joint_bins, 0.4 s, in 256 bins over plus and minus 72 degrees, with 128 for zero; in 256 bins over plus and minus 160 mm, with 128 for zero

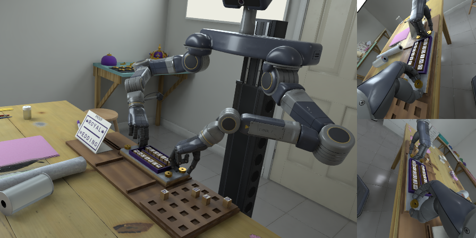R joints 69 72 -102 111 87 -49 -30, 403 -144 50, 2 4 -100, 40 91 5, 28, tips 15 26 125, 24 68 126, 6 69 126, -10 40 65, -21 40 58. L joints 65 65 -102 117 64 -51 -2, 402 105 50, 3 -4 -100, -58 82 -5, 25, tips 15 -28 124, 24 -68 125, 6 -68 125, -10 -41 57, -22 -41 52. Torso joints 487. Base. Camera 1062 742 530, -66 -69 -32, -74 66 10

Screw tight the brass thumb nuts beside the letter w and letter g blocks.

103 128 140 96 165 86 53 74 128 128 128 128 128 128 128 128 128 128 128 128 128 127 128 120 99 127 143 55 83 207 62 128 129 128 128 128 128 128 128 128 128 128 128 128 128 128 128 128 128 128
